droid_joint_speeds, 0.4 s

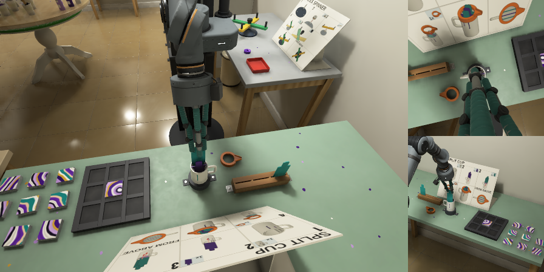R joints 32 -31 33 98 -6 30 -39, 690 -89 983, 38 0 -92, 46 -87 19, 24. Torso joints 786. Camera 1018 -137 1427, -63 12 -76, 19 98 0

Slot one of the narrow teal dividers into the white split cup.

[0.03, -0.04, 0.26, 0.10, 0.12, -0.43, 0.10, 0.86, 0.000]
